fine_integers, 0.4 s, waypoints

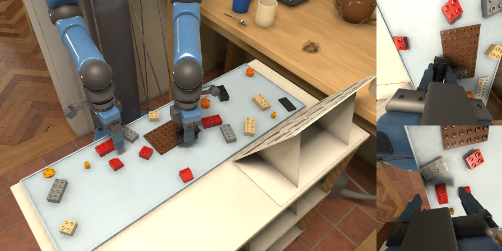R 343 -271 62, 0 0 -100, 100 0 0, 94. L 481 -90 65, 0 0 -100, -95 33 0, 30. Base. Camera 974 -502 804, -51 44 -74, 63 78 3
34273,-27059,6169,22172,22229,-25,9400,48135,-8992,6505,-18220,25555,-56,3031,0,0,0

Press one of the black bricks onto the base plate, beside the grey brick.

34273,-27067,6171,22266,22155,41,9400,45075,-9601,6517,-22174,22287,-15,131,-7,13,5
